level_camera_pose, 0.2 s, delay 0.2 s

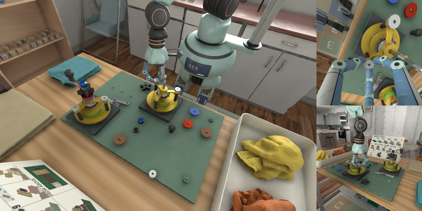R 26 434 535, 6 99 -12, -52 -7 -85, 24, tips 0 -20 145, 17 10 145, -17 10 145. Base. Camera 553, 6 75 66, 100 -8 0
R507608384506599488448493415024t500500500i500500500m500500500 B500500500

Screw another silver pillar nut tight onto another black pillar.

R507609384506599489450494414023t500506499i496497498m504498499
